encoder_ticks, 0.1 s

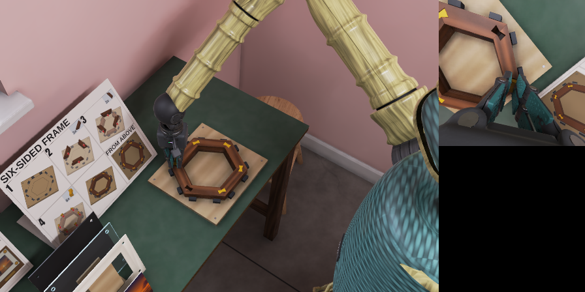R joints 124 32 28 108 -68 -45 -54, 711 -236 66, 0 0 -100, 97 24 0, 13. Torso joints 655. Base. Camera 291 537 1314, 20 -56 -81, -94 -34 0
3459,2411,2367,3275,1279,1539,1436,13,655,0,0,2048

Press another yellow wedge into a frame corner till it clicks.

3457,2411,2368,3274,1278,1540,1433,0,655,0,0,2048
